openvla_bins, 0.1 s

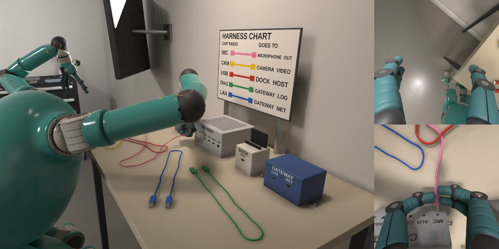R -6 47 1094, -6 96 28, -47 -27 84, 3, tips 0 -10 128, 12 8 130, -12 11 130. L -578 -183 1402, 12 85 52, 89 15 -44, 126, tips 0 75 145, 12 -74 147, -12 -74 147. Base. Camera 432, 0 -95 -31

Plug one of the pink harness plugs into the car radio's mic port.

131 127 129 128 128 128 0 128 128 128 128 128 128 128 128 128 128 128 128 128 128 128 255 128 128 128 128 128 128 128 128 128 128 128 128
